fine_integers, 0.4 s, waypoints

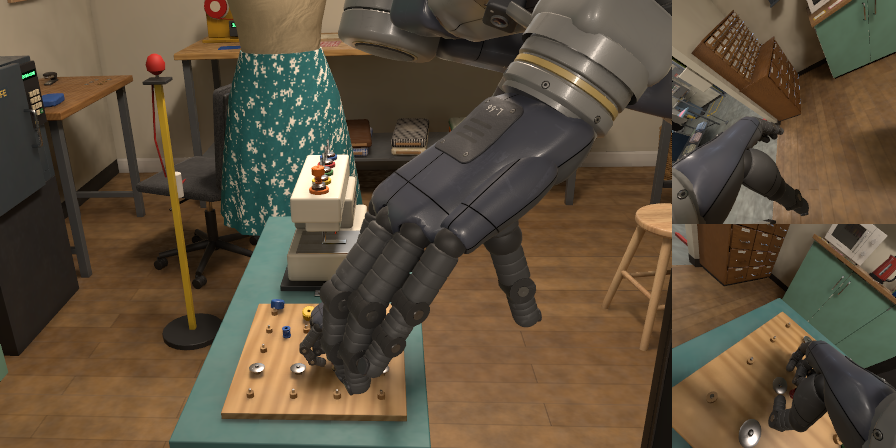R 439 -105 26, -2 13 -99, 99 14 0, 24, tips 16 20 107, 16 74 108, 6 43 74, -10 40 66, -22 39 60. L 379 470 451, 0 0 -100, -96 -29 0, 96, tips 15 12 123, 21 -106 124, 4 -106 125, -13 -107 122, -28 -104 102. Base. Camera 437 805 661, 0 -92 -39, -100 2 -4
43865,-10542,2594,-19904,-22929,-1284,2387,1643,1969,10667,1644,7383,10772,625,4327,7374,-970,4023,6611,-2155,3932,5993,37877,47015,45093,25247,-18663,14,9600,1508,1201,12308,2108,-10567,12423,401,-10621,12530,-1252,-10689,12155,-2813,-10439,10221,0,0,0

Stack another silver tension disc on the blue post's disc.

43843,-10604,1740,-19905,-22929,-1281,1555,1743,2569,10667,1745,6851,10771,626,4328,7385,-972,3930,6558,-2135,3911,5935,37874,47031,45084,25243,-18658,19,9600,1508,1201,12308,2108,-10567,12423,401,-10621,12530,-1252,-10689,12155,-2813,-10438,10221,29,-51,-5
